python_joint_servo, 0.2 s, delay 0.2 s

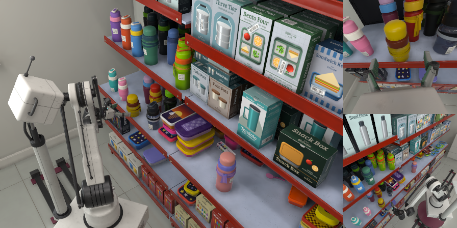R joints -34 32 149 -68 62 79, 692 200 83, 84 -42 -34, -45 -89 0, 119. Torso joints 90. Base. Camera -763 -644 1357, 74 26 -62, 33 -94 -1
arm.servo_j([-0.592, 0.556, 2.608, -1.178, 1.090, 1.378])
arm.gripper.move(0.119)
torso.move(0.090)
base.move(0.000, 0.000, 0.000)

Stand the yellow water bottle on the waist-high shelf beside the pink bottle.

arm.servo_j([-0.570, 0.578, 2.610, -1.173, 1.067, 1.369])
